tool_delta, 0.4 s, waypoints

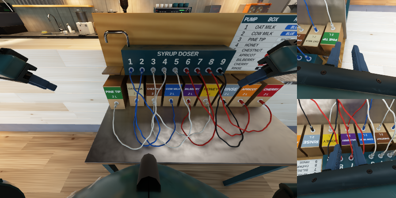R 313 165 270, -12 87 48, -97 1 -25, 26. L -335 184 274, 12 87 48, -97 0 25, 26. Base. Head 0 41. Camera 1303, 0 66 75, 100 0 0

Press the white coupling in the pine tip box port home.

R517456484498501496500 L498520468503500504500 B500500500
